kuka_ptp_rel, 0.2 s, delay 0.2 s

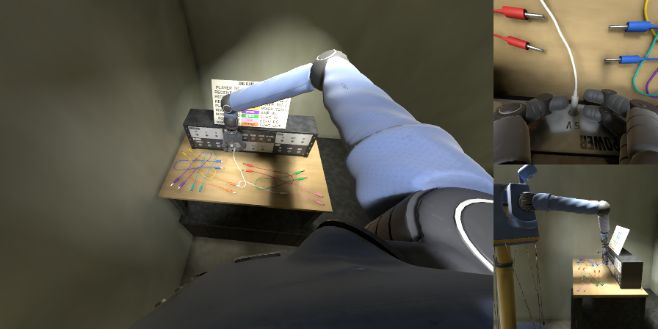R joints 86 28 -116 85 -60 -6 80, 842 -175 51, 9 -4 -99, 39 92 0, 22, tips 0 -23 159, 15 21 160, -15 22 160. Torso joints 914. Head -19 53. Camera 128 -11 863, 57 -20 -80, -32 -95 1

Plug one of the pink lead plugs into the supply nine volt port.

PTP_REL {A1 1.43, A2 0.87, A3 1.23, A4 4.74, A5 -2.82, A6 -1.03, A7 7.36}
GRIP(22.2)
SET_torso({t1 -3.0})
